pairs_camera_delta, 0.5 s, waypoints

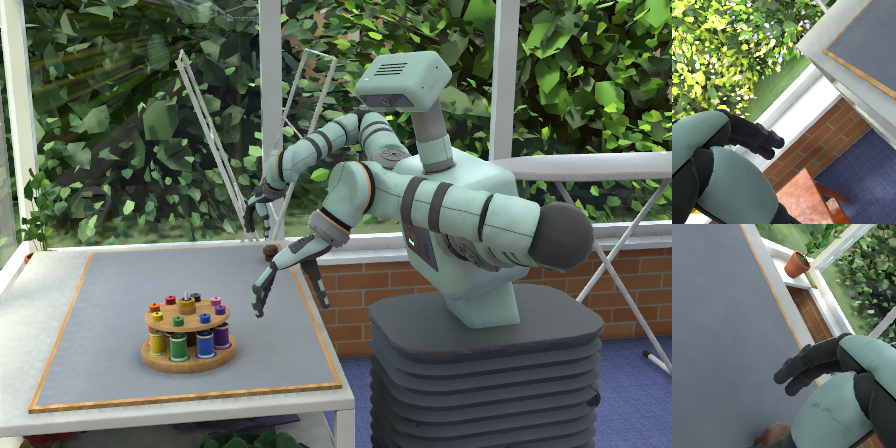R -195 16 2022, 0 97 25, -64 -19 74, 53, tips 12 6 104, 20 72 106, 6 72 105. L -65 121 1199, 0 97 25, 97 -6 22, 81, tips 13 10 103, 18 -89 104, 3 -90 105. Base. Camera 634, 0 -97 -25

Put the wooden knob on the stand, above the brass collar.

R: position x=+25 y=+5 z=+60 rotation rx=+0.3 ry=+6.4 rz=+1.3 grip=+1 thumb thumb_x=+0 thumb_y=+0 thumb_z=+0 index index_x=+0 index_y=+0 index_z=+0 middle middle_x=+0 middle_y=+1 middle_z=+0 | L: position x=+0 y=+0 z=+0 | base forward=+0 left=+0 turn_left=+0.0
